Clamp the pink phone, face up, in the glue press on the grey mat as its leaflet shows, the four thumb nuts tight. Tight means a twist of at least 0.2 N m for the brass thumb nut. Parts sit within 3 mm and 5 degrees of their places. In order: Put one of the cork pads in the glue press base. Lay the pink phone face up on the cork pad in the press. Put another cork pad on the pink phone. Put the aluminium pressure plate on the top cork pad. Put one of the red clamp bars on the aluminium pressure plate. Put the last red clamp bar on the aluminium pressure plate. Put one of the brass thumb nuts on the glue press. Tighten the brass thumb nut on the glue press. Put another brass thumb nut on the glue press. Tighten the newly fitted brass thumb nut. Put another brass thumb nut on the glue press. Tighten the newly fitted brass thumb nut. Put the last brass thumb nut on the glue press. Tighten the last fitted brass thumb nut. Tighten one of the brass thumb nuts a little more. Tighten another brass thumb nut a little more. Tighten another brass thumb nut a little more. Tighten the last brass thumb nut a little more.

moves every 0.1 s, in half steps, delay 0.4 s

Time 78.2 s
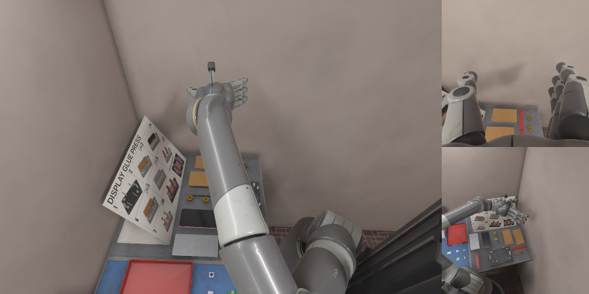C544 R502594414506531595600494496152t500408676i530590678m500590678r470590678e529598258

hold
R500496500
R500490500e500490500
R502480501e500478500
R502470501e500468500
R500460500e500462500
R500452500e502456501
R500452500e502456501
R500454500e500458500
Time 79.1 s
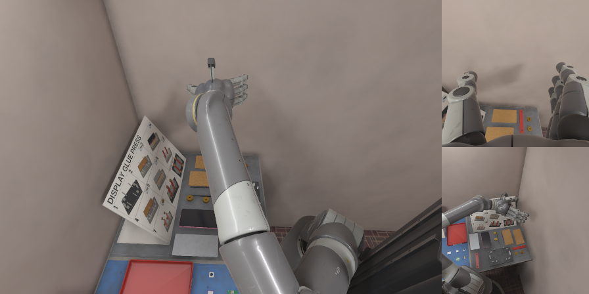C544 R502591414506531595600494496152t500408676i530590678m500590678r470590678e529596258

R500458500e500460500
R500462500e500462500
R502462501e500462500
R500462500e500462500
R500464500e500462500
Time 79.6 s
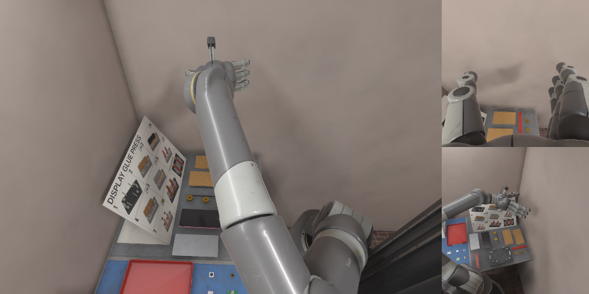C544 R502578414506531595600494496152t500408676i530590678m500590678r470590678e529584259

R500462500e500462500
R502460501e500462500
R502462501e500462500
R500462500e500462500
R500462500e500462500
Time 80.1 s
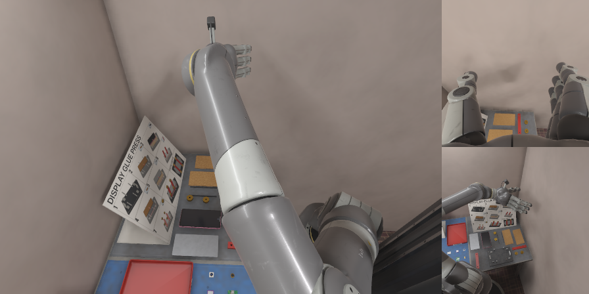C544 R502568414506531595600494496152t500408676i530590678m500590678r470590678e529574259

R500462500e500462500
R500464500e498462499
R500460500e500460500
R500460500e500460500
R502460501e500460500
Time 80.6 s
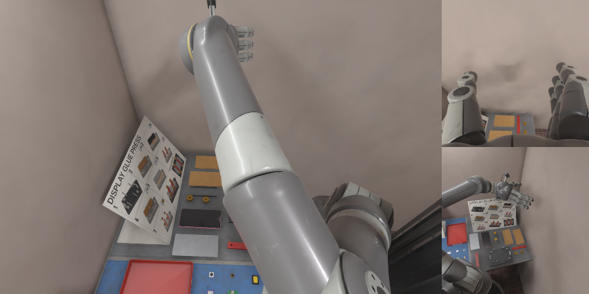C544 R502557414506531595600494496152t500408676i530590678m500590678r470590678e529563259

R502460501e500460500
R500462500e500460500
R500466500e500462497
R500476500e498468496
R500488500
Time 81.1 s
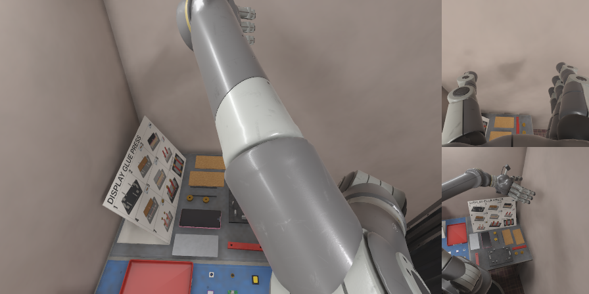C544 R502546414506531595600494496152t500408676i530590678m500590678r470590678e529552259

hold
hold
hold
hold
hold
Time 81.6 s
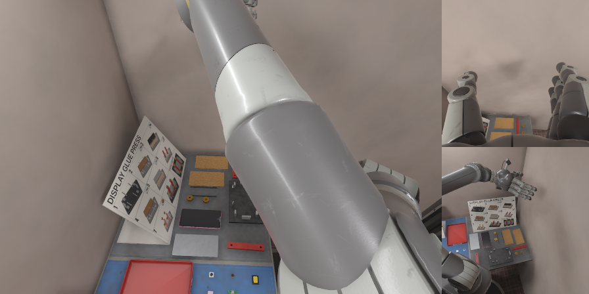C544 R502540414506531595600494496152t500408676i530590678m500590678r470590678e528543258

B493500500
B479500500
B464500500
B453500500
B447500499
B446500499
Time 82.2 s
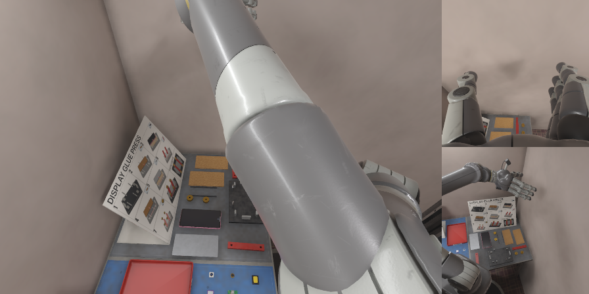C544 R503540414506531595600493496152t500408676i530590678m500590678r470590678e529544258

B450500499
B459500500
B472500500
R496502505 B488500500
hold
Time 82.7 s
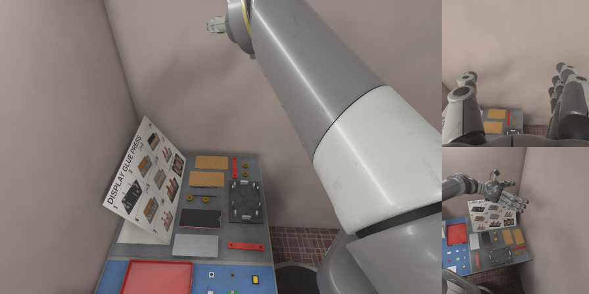C544 R523539394506531595600494496152t500408676i530590678m500590678r470590678e547544240

hold
hold
hold
Ri500502499r500502499
Ri500510495r500510495
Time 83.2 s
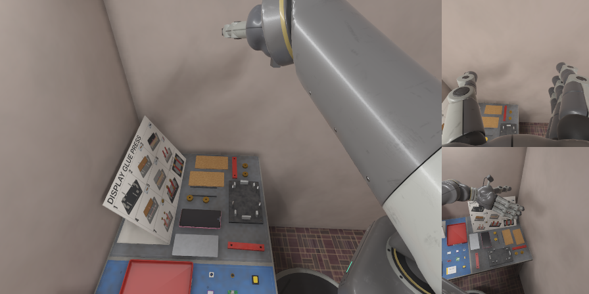C544 R530539388506531595600494496152t500408676i530590678m500590678r470590678e556543231

Ri500520490r500520490
Ri500523487r500523487
Ri500524484r500524484
hold
Ri500510492r500510492
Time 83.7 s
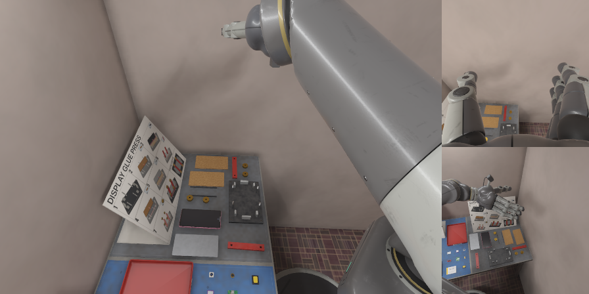C544 R530539388506531595600494496152t500408676i530595676m500590678r470595676e556544231

hold
hold
Ri500501499r500501499
R500504503
R500510507498500499500
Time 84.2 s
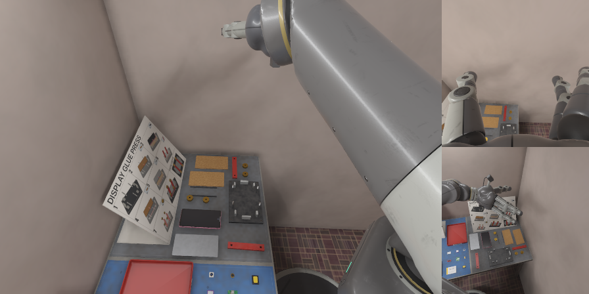C544 R530539387506531595600494496152t500407676i530623658m500590678r470623658e556544231

R497516510496500495500
R496522515496500492500
R497530520496502492500
R496538525495502491500
R494546528493500490500
R497552530491500488500
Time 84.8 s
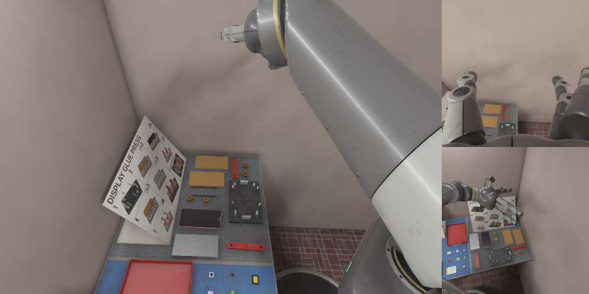C544 R529542389507532594600491496152t500407676i530624657m500590678r470624657e555543232

R498558532491500488500
R498566536490500487500e482490534
R499572537488500486500
R502578537485500486500
R502586537484498485500
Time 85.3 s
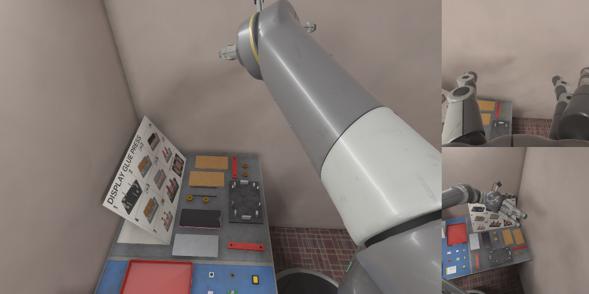C544 R528554396511537592598481496152t500407676i530624657m500590678r470624657e550543238

R503590535482498484500e481490551
R504596534481498485500e481490554
R508600532481498485500e482490557
R511604529480496487500e485490559
R510606523479496489500e488490561
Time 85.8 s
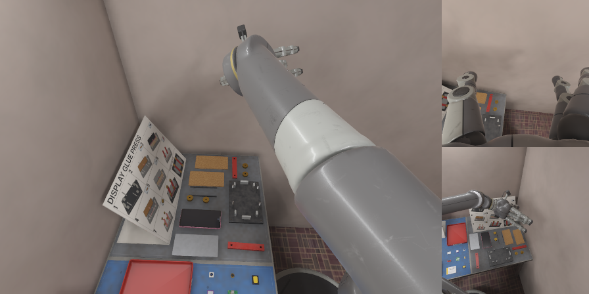C544 R529577407517546587594466499152t500407676i530624657m500590678r470624657e543542250

R511606519479496489500e490488563
R509608515477494490500
R508608509475494493500
R508606503475494493500e500486568
R504602498475492496500e506484570
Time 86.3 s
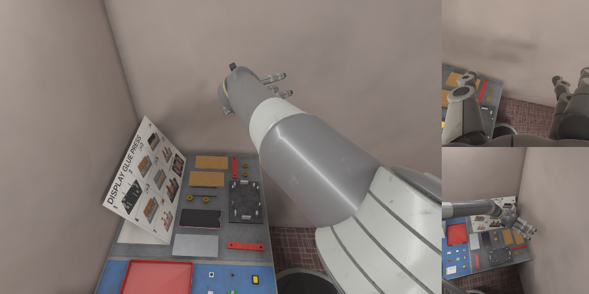C544 R531606414523559577588454509152t500407676i530624657m500590678r470624657e538541266

R502600491476492499500e509484567
R500594487476492499500e510486569
R495588484476490502500e513486568
R490582480476490504500e517484566
R487574475476490504500e520486566
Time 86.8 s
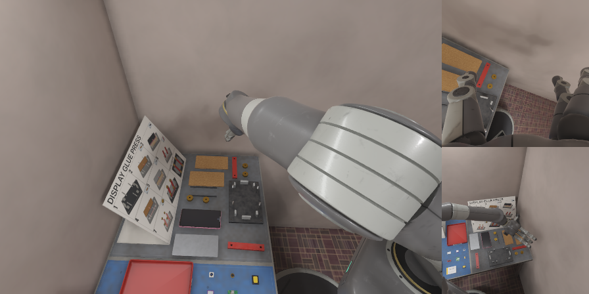C544 R533636415524573564584452524152t500407676i530624657m500590678r470624657e535539284

R481566473478490506500e522486563
R476558472481490508500e525486560
R475550473481490511500e528486559
R471542472481492511500e530486556
R468534473484492511500e530486553
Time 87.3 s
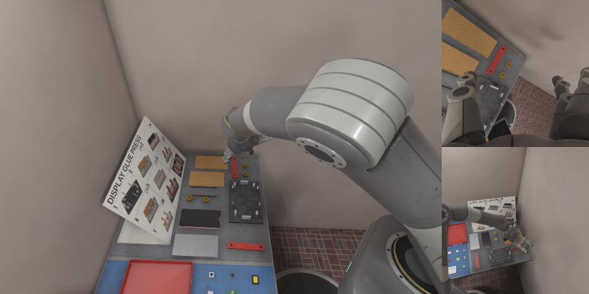C544 R530659409518586548581459541152t500407676i530624657m500590678r470624657e538537301

R465526473486490512500
R464518475486490515500
R464512478487492513500e533488543
R465508480489492511500e532490540
R463502482490492513500e532490534
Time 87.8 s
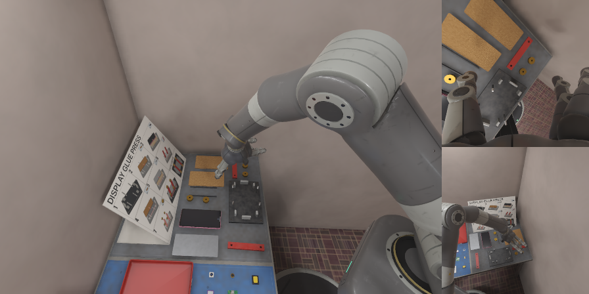C544 R522672401507593536580474554152t500407676i530624657m500590678r470624657e544534316

R465496483492492514500e531490532
R467494484493494512500e528490529
R469492488494494511500e525492527
R472490491494494511500e524492521
R476490492495496509500e523494520
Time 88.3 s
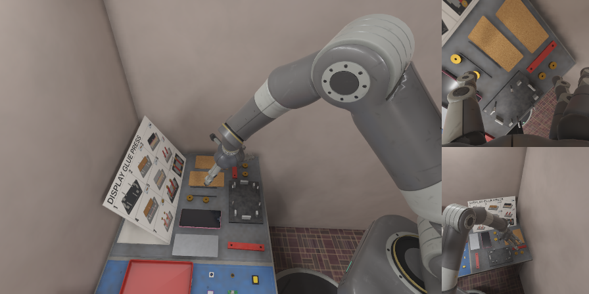C544 R511674395493596526578488562152t500407676i530624657m500590678r470624657e552532326

R478490493498496509500
R479490494498496509500
R484490495498498506500
R487492497499498504500
R491494498499498504500
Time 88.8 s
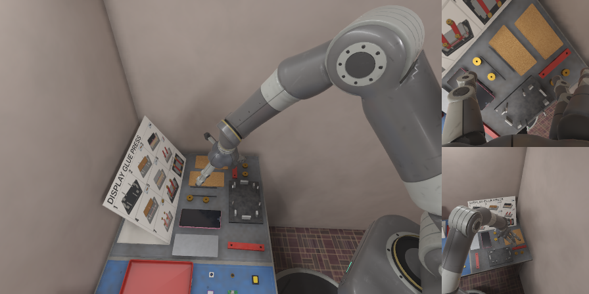C544 R503672392483596521575498566152t500407676i530624657m500590678r470624657e558530331

R496496499
hold
hold
R504502505498490496500t500502500m500498500
R509504512496480492500t500511500m500489500
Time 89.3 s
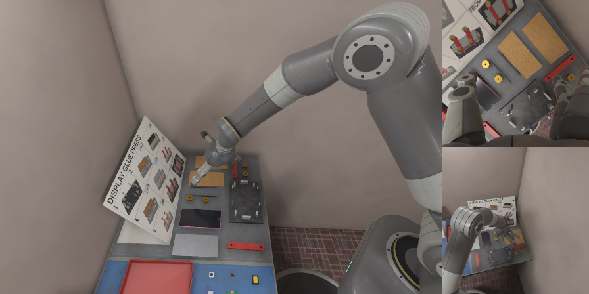C544 R499670391478595520573502568152t500407676i530624657m500590678r470624657e561529333

R515508517496474489500t500512500m500488500
R517510518495468486500t500511499m500489499
R518510519497462485500t500508499m500490499
R520508523498458483500t500507500m500489500
R520510523499458482500t500506500m500488500e505522529
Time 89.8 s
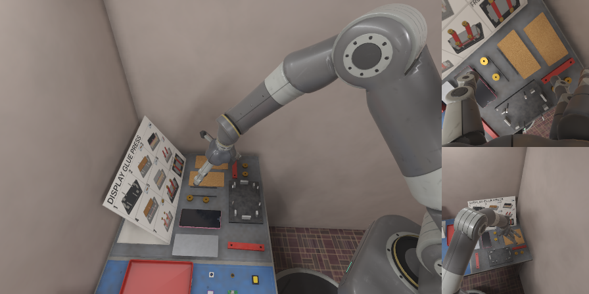C544 R500670393480597516566501575146t500414677i530624657m500583679r470624657e562529336

R520512523502458481500t500507500m500488500
R520522520503458482500t500507500m500488500
R517530521504462485500t500508500m500488500
R513538515503472487500t500508499m500488500
R508540509502482491500t500509499m500488500
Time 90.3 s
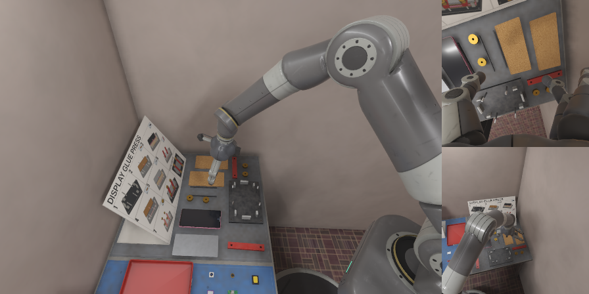C544 R505673398491599509533494594116t500426676i530624657m500566678r470624657e564534345

R505542504504490495500t500509500m500495500
R503540502502494497500t500509500m500495500
R502530501t500510500m500496500
R502522501t500510500
R500512500t500510500
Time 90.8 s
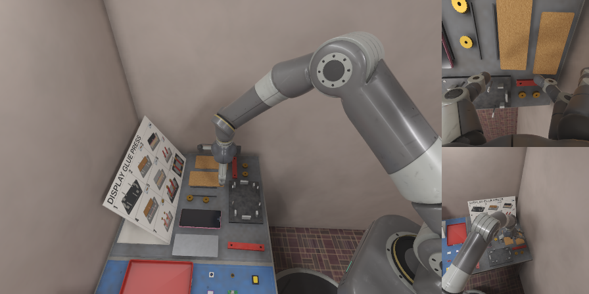C544 R509683403500599510504490599088t500437676i530624657m500548678r470624657e561542349

Rt500502500m500495500
Rt500509499i500495504m500484497r500495504
Rt500501500i500501500m500499500r500501500
R500500500t500504500m500505500
R500510500502500501500
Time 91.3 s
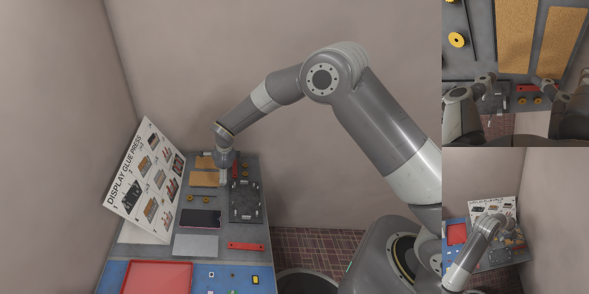C544 R510689403501599511503489599071t500450676i530624657m500544678r470624657e558547351

R499520502503500502500
R499524502
R499520502
R499518504
R500514510
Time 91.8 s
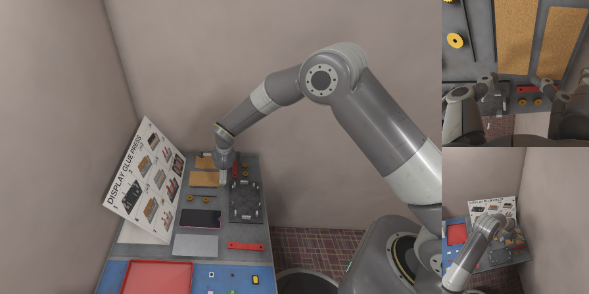C544 R510691403500599512503488599066t500454676i530625657m500543678r470625657e558547351

R501508518
R502502524
R503500525
R502500527
R502500524
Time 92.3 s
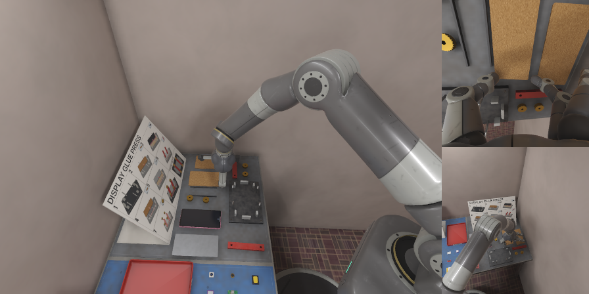C544 R509696405500599512503488599066t500454676i530625657m500543678r470625657e556551352

R501500518
R500500510
hold
hold
R490482500501500508500
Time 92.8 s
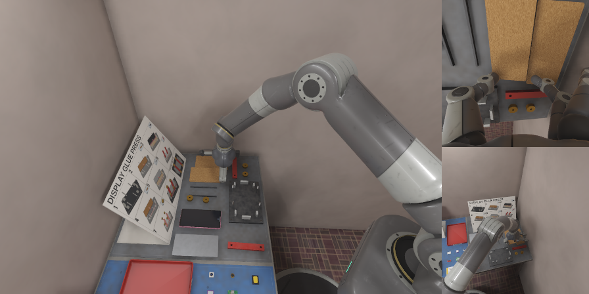C544 R510696411500599512503488599066t500454676i530625657m500543678r470625657e558554356

R477468497501498521500
R459472494503494538500
R445484493502492552500
R446488494502494552500
R455490496502496547500
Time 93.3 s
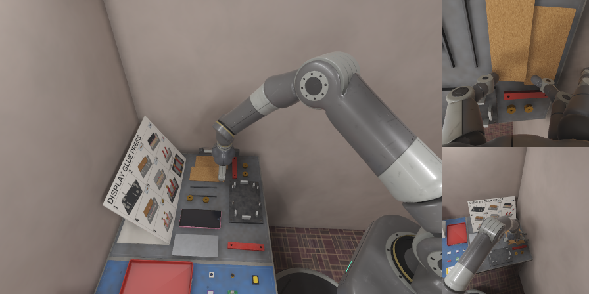C544 R508693412495599513503488599066t500454676i530625657m500543678r470625657e559553356

R464492495502496537500
R474496498500498526500
R487498500499498514500
hold
R501500498500500503500
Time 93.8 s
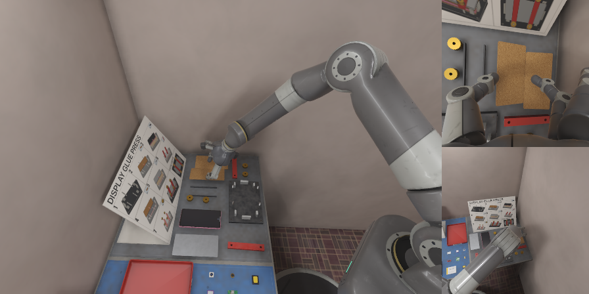C544 R494689410455588514503486599066t500454676i530625657m500544678r470625657e578552367

R500502497
hold
R500500500500500497500t500504500m500496500
R500500500496500489500t500503500i500499501m500497500r500499501
R499498502493502480500t500506499i500493506m500492499r500493506
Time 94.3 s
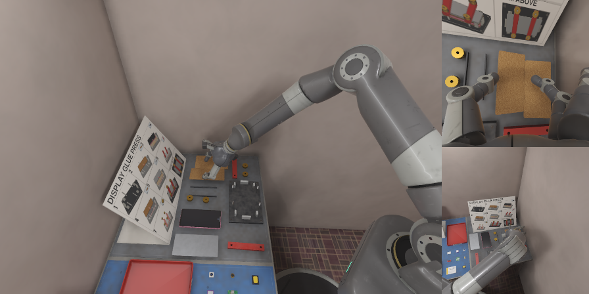C544 R492688410447584514503485599066t500454676i530625657m500544678r470625657e586556372

R499498502492502474500t500501500i500500501m500499500r500500501
R497496500494502472500t500504500i500499501m500495500r500499501e440492469
R499498502495502474500t500501500i500504497m500501501r500504497
R500498503494502475500
R499498502494500475500
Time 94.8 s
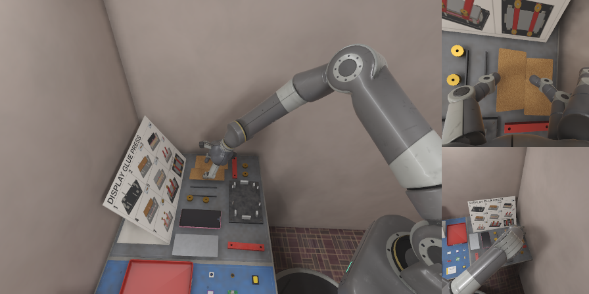C544 R492689410456589511503489599057t500458676i530622660m500539677r470622660e581554370

R499498502496500476500
R499500502496502479500
R499500502495502481500
R499502502495500481500
R500506500495500484500
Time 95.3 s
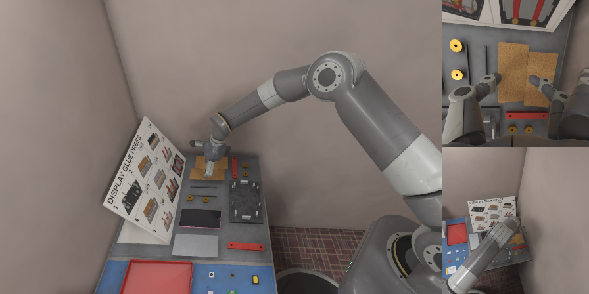C544 R492688411478597506502495600056t500459676i530625657m500539678r470625657e567555363

R500510500498500486500
R500516500499500489500
R500518500498500493500
R500520500498500496500
R499516502
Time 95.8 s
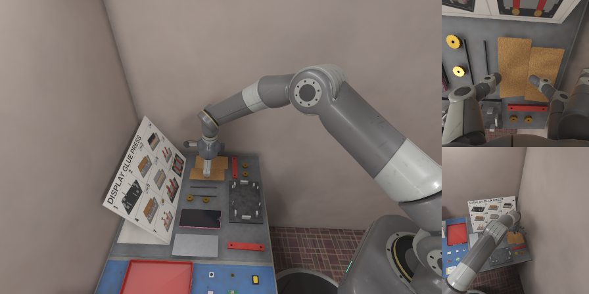C544 R492689411495600501503499600056t500459676i530625657m500539678r470625657e558561360

R500514500
R500510500
R500508500
R500506500
hold
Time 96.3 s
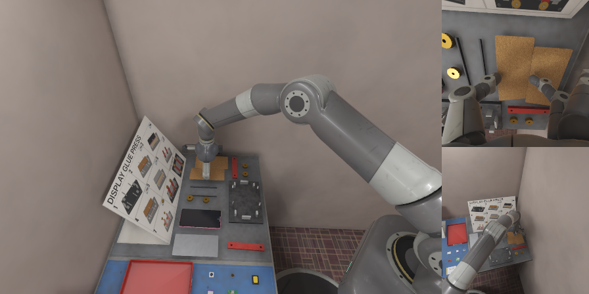C544 R492694411500600500502500600056t500459676i530625657m500539678r470625657e554567360

hold
Rt500504500m500496500
Rm500495500
Rt500504500
Rt500504500m500501500
Rt500504500
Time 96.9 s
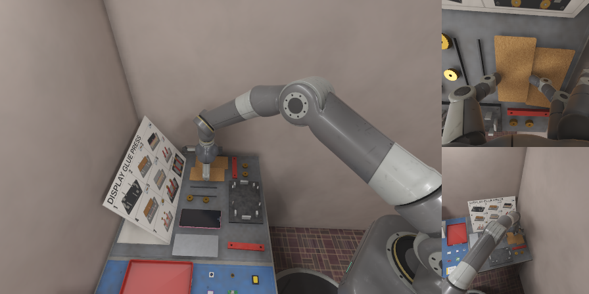C544 R492696411500600500503500600056t500459675i530625657m500539678r470625657e554568360

Rt500502500i500499501m500496499r500499501
Rt500504499i500496504m500490498r500496504
Rt500504499i500492507m500489498r500492507
Ri500491507r500491507
Ri500492507r500492507
Ri500492506r500492506
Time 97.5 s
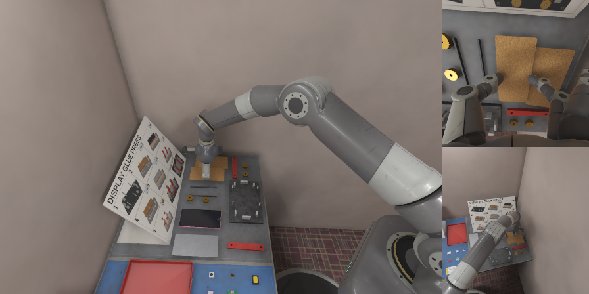C544 R492695411500600500503500600049t500463676i530625657m500536678r470625657e554568360

Ri500492505r500492505
Ri500492505r500492505
R501496498i500493504r500493504
R501476498i500492504r500492504
R501452498500498500500
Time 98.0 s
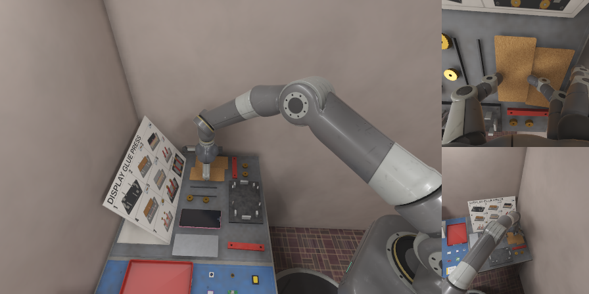C544 R492695411500600500503500600049t500463676i530613667m500535678r470613667e554568360

R512428491500486500500i500493503r500493503
R523420480500474500500i500493503r500493503
R537444468500458500500
R549478457498446499500
R553494455498442499500
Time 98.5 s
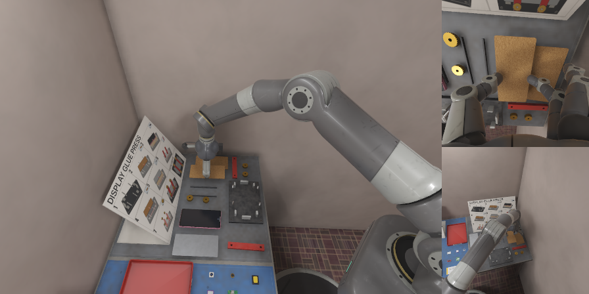C544 R493688410500600500500500600049t500462676i530601673m500535678r470601673e555564359

R553494455500440500500
R552494452498440499500
R552496452500442497500
R554496453500442497500
R552496452498442499500e546470500
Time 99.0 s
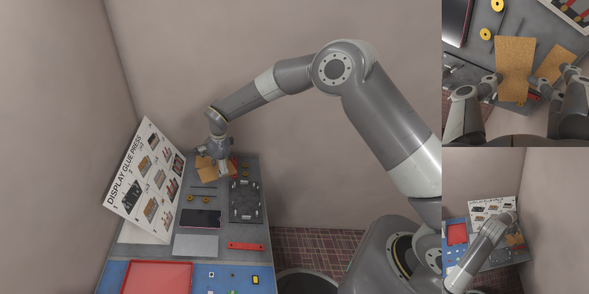C544 R505678400499600500456499590049t500462676i530595676m500535678r470595676e565546356

R554496453498442499500
R554496456498442499500
R550498455498444499500
R546504457498448499500
R536522470498460499500
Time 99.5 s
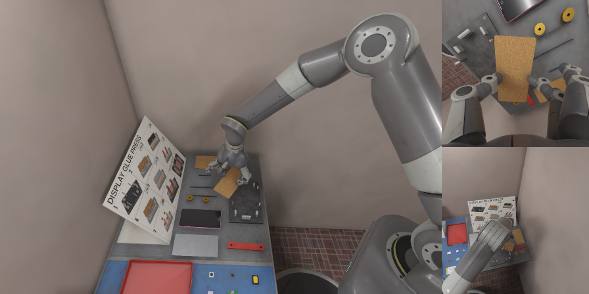C544 R519677387500600501414499551049t500462676i530595676m500535678r470595676e577536355

R525540481498474499500
R511542489498488499500
R504532495
R500516500500500500500
hold
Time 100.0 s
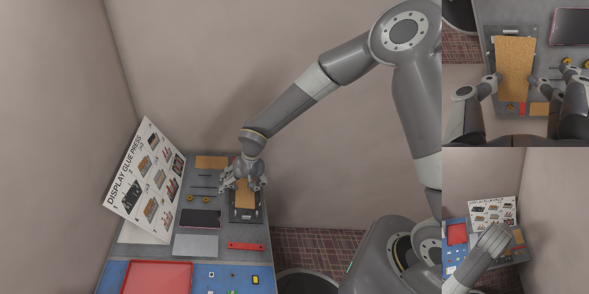C544 R531680376500600500400500506049t500462676i530595676m500535678r470595676e585530354

hold
hold
R500510500502500501500
R503522500
R503526500
R500522500
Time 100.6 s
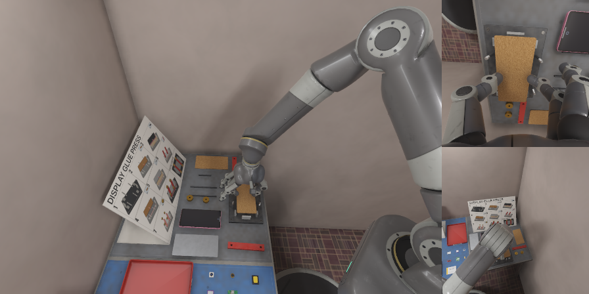C544 R532686376500600500400500503049t500462676i530595676m500535678r470595676e583534356

R500520500
R500516500
R500512500
R500508500
R500504500t500503499i500508497m500494499r500508497
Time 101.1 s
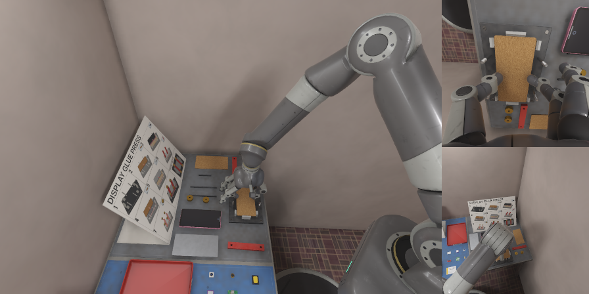C544 R532691375500600500400500502049t500462676i530595676m500535678r470595676e580537358

Rt500498500i500517491m500501500r500517491
R500500500t500495500i500522487m500506500r500522487
Rt500494500m500507500
Ri500515489r500515489
Ri500509492m500502500r500509492
